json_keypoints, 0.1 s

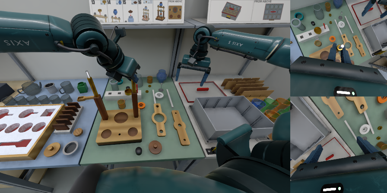R 441 -419 961, 0 0 -100, 70 71 0, 110. L 446 -129 1046, 33 -49 -81, -83 -56 0, 15. Base. Head -23 42. Camera 106 -33 1271, 68 -29 -67, -39 -92 0
{"right": {"points": [440.4, -419.3, 1081.3, 394.9, -465.4, 961.2, 486.3, -373.0, 961.4]}, "left": {"points": [406.5, -69.9, 1142.5, 431.9, -138.5, 1045.8, 460.7, -118.8, 1045.6]}, "base": [0.0, 0.0, 0.000], "head": [-0.406, 0.736]}

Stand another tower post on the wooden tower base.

{"right": {"points": [440.2, -419.3, 1081.4, 394.7, -465.4, 961.3, 486.1, -373.0, 961.6]}, "left": {"points": [406.5, -69.8, 1138.0, 438.0, -134.3, 1041.2, 454.5, -123.0, 1041.2]}, "base": [-0.1, 0.1, 0.000]}
